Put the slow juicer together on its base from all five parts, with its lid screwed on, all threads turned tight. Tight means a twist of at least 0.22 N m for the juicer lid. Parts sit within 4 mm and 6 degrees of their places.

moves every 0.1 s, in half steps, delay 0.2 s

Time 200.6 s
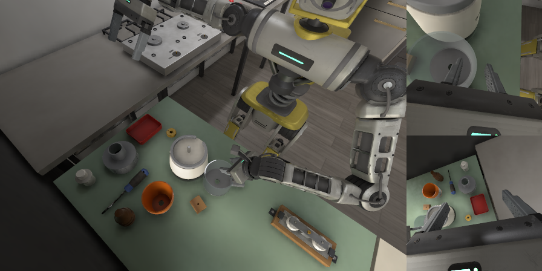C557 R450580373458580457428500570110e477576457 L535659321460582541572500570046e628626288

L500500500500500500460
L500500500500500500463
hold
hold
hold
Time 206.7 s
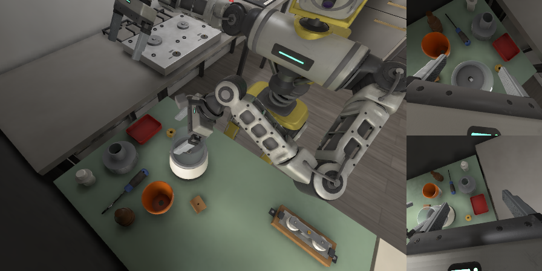C557 R450580373458580457428500570110e477576457 L490616323440580498496500600110e577599287

L473526411499516506500
L476546418501516504500
L479568431501518504500
L481578443499520506500
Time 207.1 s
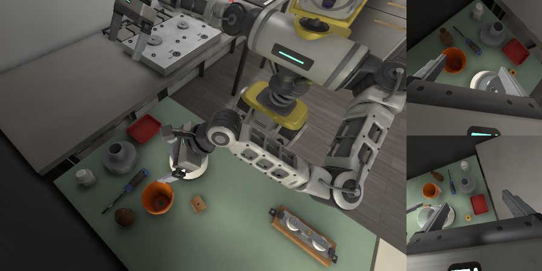C557 R450580373458580457428500570110e477576457 L483618303438578505508500600110e583598282

L486582455499520506500
L488576463499518506500
L492560475499512506500
L496540485500506503500
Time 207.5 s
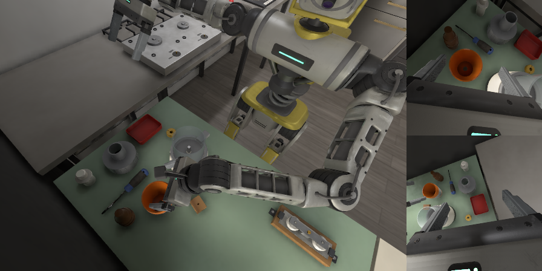C557 R450580373458580457428500570110e477576457 L480635291436576515522499597110e586603283

L498518494
L499506498500502500500
hold
hold
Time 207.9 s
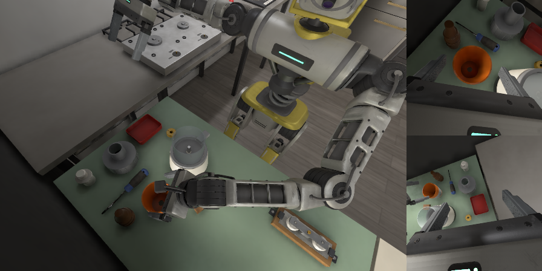C557 R450580373458580457428500570110e477576457 L479642288436575518527500596110e586606285

L493512504
L484524506
L482534507
L487534506
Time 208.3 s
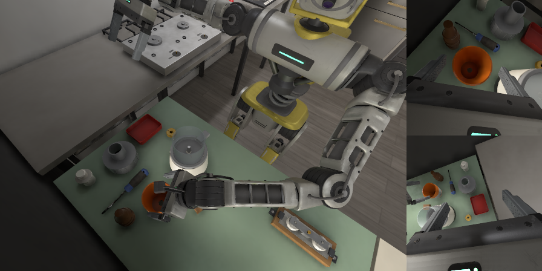C557 R451580373458580457428500570110e477576457 L478644289436574518527500596110e585607285

L493532504
L496526501
hold
L500504500
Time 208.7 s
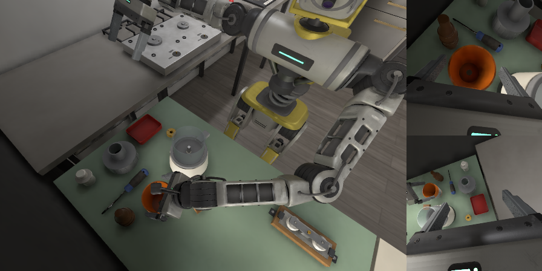C557 R450580373458580457428500570110e477576457 L475651290436575518527500596110e582609289

hold
L500500500500500500460
L500500500500500500460
L500500500500500500460
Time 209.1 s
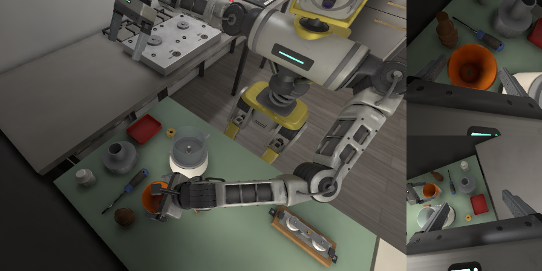C557 R450580373458580457428500570110e477576457 L475652290436574518527500596108e582609289

L500500500500500500490
L500490500500500500490
L500472500500500500490
L500442500
L501416502e502476483
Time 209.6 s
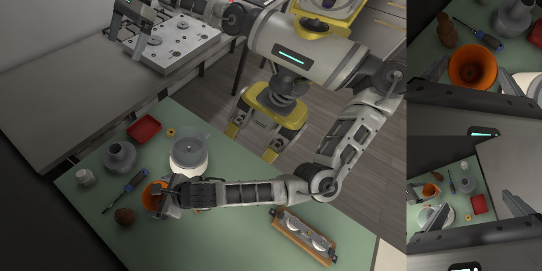C557 R450580373458580457428500570110e477576457 L475651290436575518527500596100e582609289

L503398503
L505392509
L507388512
L510390515
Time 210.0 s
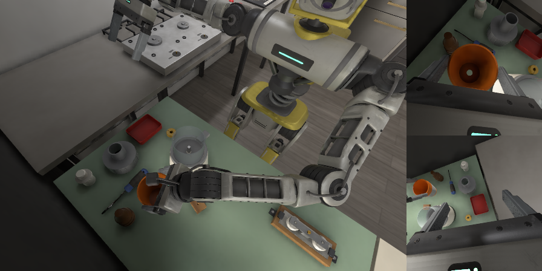C557 R450580373458580457428500570110e477576457 L475632290436575518527500596100e582604286

L512392521
L517396533
L528410549
L539430569
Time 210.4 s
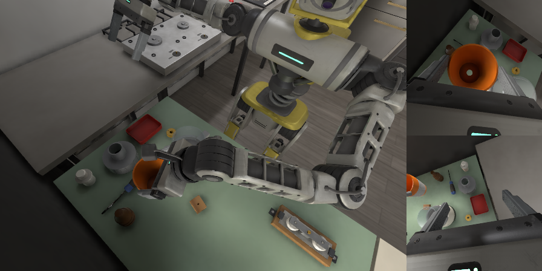C557 R450580373458580457428500570110e477576457 L478609294436575518527500596100e581593282

L548458583
L553484591
L554506593
L550522588e502526506
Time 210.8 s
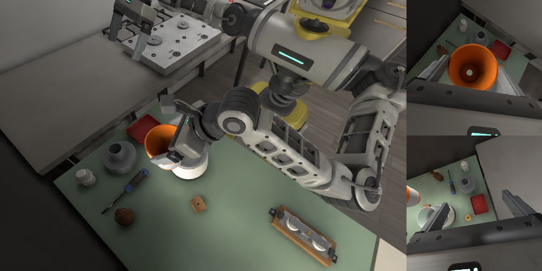C557 R450580373458580457428500570110e477576457 L487596310436574518527500596100e582588279

L540528573
L528526549
L516518526
L506510511
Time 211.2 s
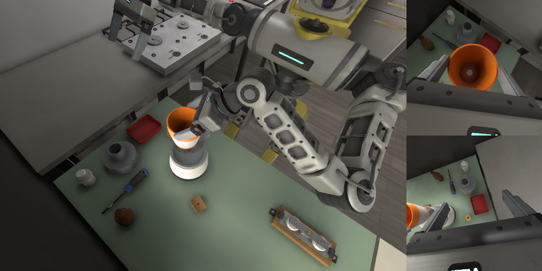C557 R450580373458580457428500570110e477576457 L497600327436574518527500596100e584592279

hold
hold
hold
L500516500
L500534500
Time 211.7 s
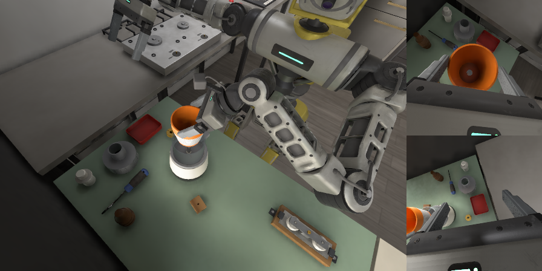C557 R450580373458580457428500570110e477576457 L498602329436575518527500596100e584594280

L499546498
L500550500
L500548500
L500542500
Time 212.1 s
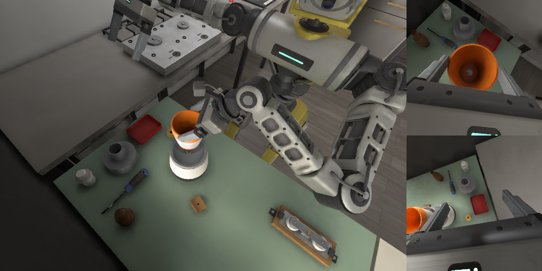C557 R450580373458580457428500570110e477576457 L498608329436574518527500596100e586598280

L500532500
L500526500
L500528500
L500530500
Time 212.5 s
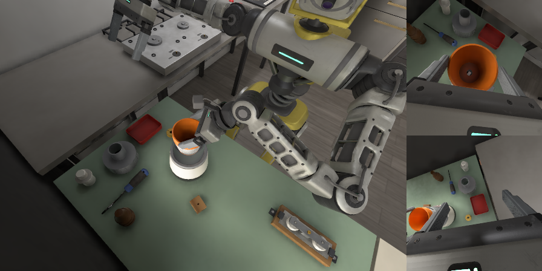C557 R450580373458580457428500570110e477576457 L498617329436574518527500596100e588603281

L500528500
L502526499
L502514499
L500504500
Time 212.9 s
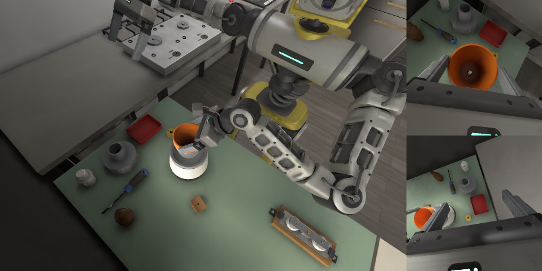C557 R450580373458580457428500570110e477576457 L498623329436575518527500596100e590606282

hold
hold
L500504500500500500510
hold
hold
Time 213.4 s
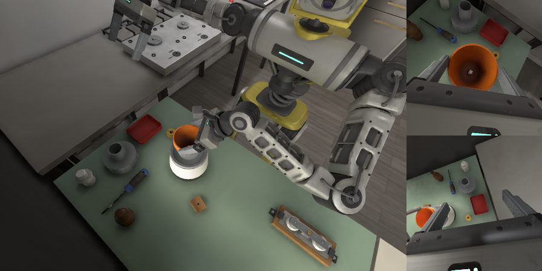C557 R451580373458580457428500570110e477576457 L498625329436574518527500596100e591607282

L500500500
hold
Re496508495
hold
R499500498500500500460e493516488 L500498500
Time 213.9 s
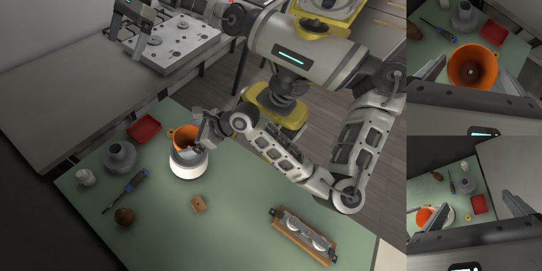C557 R450580373458580457428500570110e477576457 L498625329436574518527500596110e591607282

R500508487500498500460e496498495 L504486499
R500520469500494500460e495490494 L510472497e502494496
R502534446500488500500 L520452486502496499500e504478486
R501544423500482500500e465556430 L528440474500492497500
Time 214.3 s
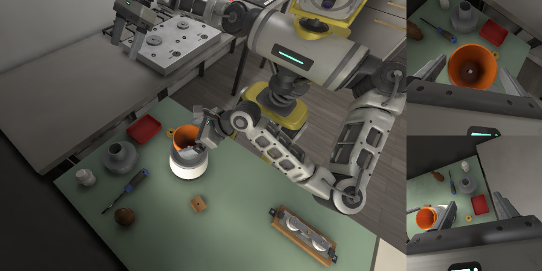C557 R450581371458580456427500569069e476577456 L499623329436574518527500596110e591606281

R501556408500480500500 L536452449500484497500
R502558402498480501500 L544478425499476496500
R505560402498480501500 L551494411499472496500
R503560404500480500500 L554500406499472496500
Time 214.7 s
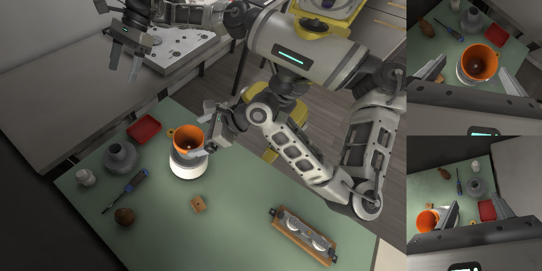C557 R451591354464580451419500559068e470586443 L505613321436575513519499598110e594601277

R502560402500478500500 L556504404499474493500
R502558402498478501500 L554508406499474493500
R503560404498480501500 L551508411499474496500
R502560405500480500500 L549510418500478497500
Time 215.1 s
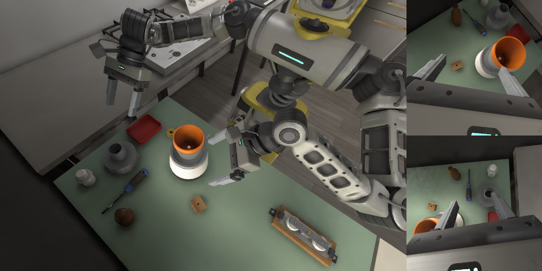C557 R451604333472580446411500545068e468597426 L517613300438578499498500600110e609599272

R502558405499478498500 L539510434500484497500
R502560405497478500500 L526508453500488497500
R500562406498480501500 L512504477
R502560405500480500500 L505502493499498498500
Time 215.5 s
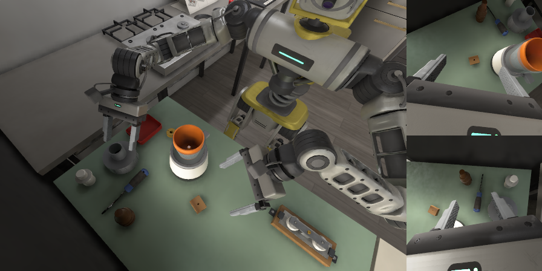C557 R452617312482580442405500530068e469603411 L526615284440579490483500599110e623598271

R502558405499480498500
R500558406497480500500
R500558409497480500500
R499554415499482498500
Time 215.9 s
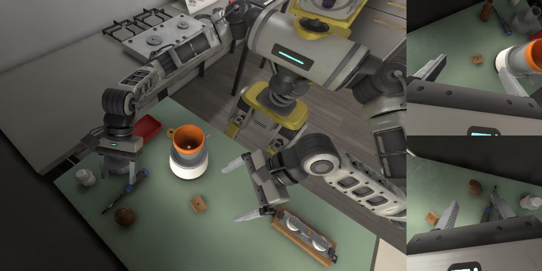C557 R452630291491579440401500515068e473606394 L527616282441580489482500598110e625598270

R499542433500486500500
R500530456498490501500
R499516477
hold
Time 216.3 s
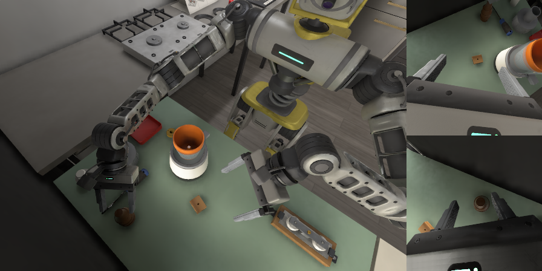C557 R453640275498579439400500502068e480603376 L527616282441580489482500598110e624598270

R497502500
hold
hold
R494510502
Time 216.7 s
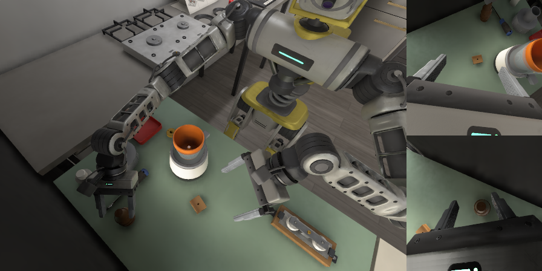C557 R452641273499579439400500501068e482602373 L527616282441580489482500598110e624598270

R488524505
R488534505
R490538503
R494534502
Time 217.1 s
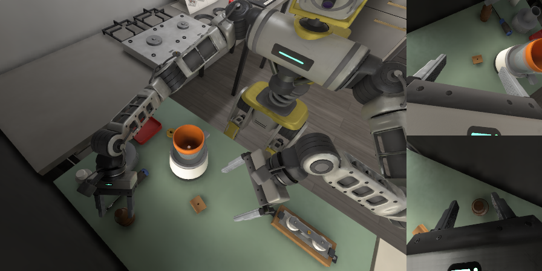C557 R451645273499579438400500501068e482603372 L527616282441580489482500598110e624598270

R496528501
R497516500
R500506500
hold
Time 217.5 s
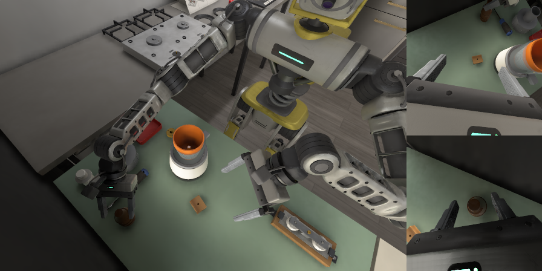C557 R450652274499579438400500501068e484604371 L527616282441580489482500598110e624598270

R498500501500500500460
R498500501500500500460
R500500500500500500460
R500500500500500500470
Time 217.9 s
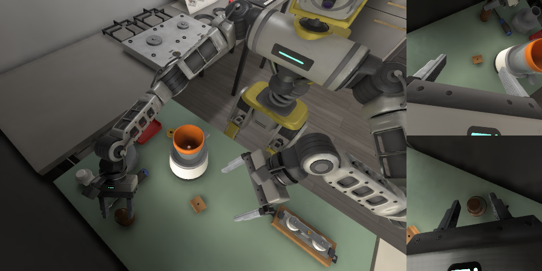C557 R450652274499579438400500501045e484604371 L527616282441580489482500598110e624598270

R500500500
hold
R500494500
R500478500
R500454500
R503426503
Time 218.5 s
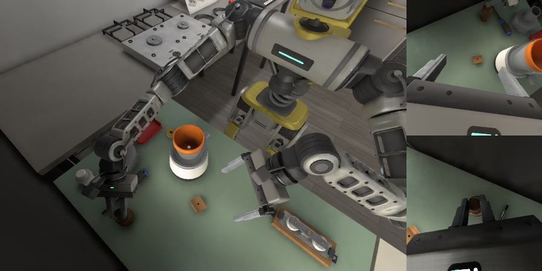C557 R450652274499579439400500501023e484604371 L527616282441580489482500598110e624598270

R509410511
R518404519e476490528
R527406529500502500500 L500500500
R536410537499504498500
